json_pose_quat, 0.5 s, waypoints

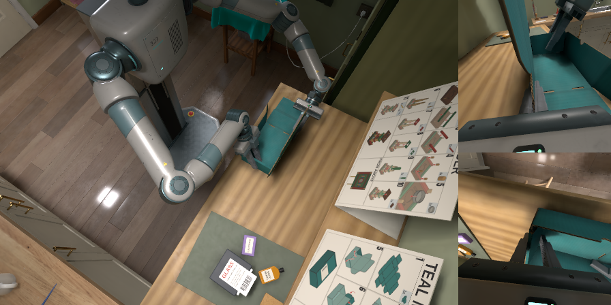R 597 -114 939, 47 -13 -87, 0 99 -15, 30. L 674 88 919, 0 -88 -47, -100 0 0, 3. Base. Camera 707 -496 2053, -20 30 -93, 85 52 -1
{"right": {"position": [0.597, -0.114, 0.939], "rotation": [0.243, -0.016, 0.967, -0.073], "gripper": 0.030}, "left": {"position": [0.674, 0.088, 0.919], "rotation": [0.367, 0.605, -0.605, 0.364], "gripper": 0.003}, "base": [0.000, 0.000, 0.000]}

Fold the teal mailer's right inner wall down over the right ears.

{"right": {"position": [0.597, -0.121, 0.940], "rotation": [0.241, -0.003, 0.970, -0.012], "gripper": 0.000}, "left": {"position": [0.673, 0.086, 0.920], "rotation": [0.364, 0.606, -0.606, 0.365], "gripper": 0.000}}
